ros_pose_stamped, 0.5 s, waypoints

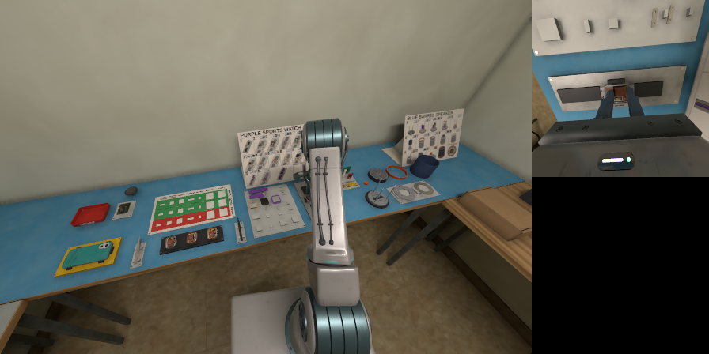R 598 -159 36, 0 0 -100, 99 12 0, 24. Base. Camera 5 140 771, 71 -9 -70, -13 -99 0
pose: {position: {x: 0.5982, y: -0.1590, z: 0.0358}, orientation: {x: 0.663, y: 0.748, z: 0.001, w: 0.002}}
gripper: {position: 0.0238}
base: {forward: 0.0000, left: 0.0000, turn_left: 0.000}

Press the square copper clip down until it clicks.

pose: {position: {x: 0.5984, y: -0.1590, z: 0.0331}, orientation: {x: 0.666, y: 0.746, z: 0.002, w: 0.000}}
gripper: {position: 0.0103}
base: {forward: -0.0002, left: 0.0000, turn_left: 0.000}
